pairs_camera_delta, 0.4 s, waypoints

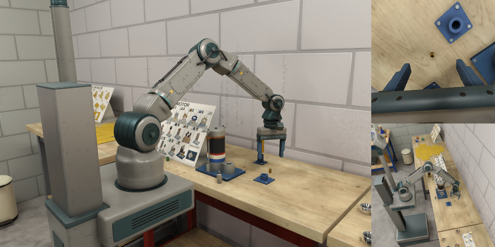R 357 132 1239, 2 98 22, -99 5 -14, 85. Base. Camera 500, -3 -97 -22

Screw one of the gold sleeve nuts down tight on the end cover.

position x=+2 y=+22 z=+5 rotation rx=+0.1 ry=+0.2 rz=-0.2
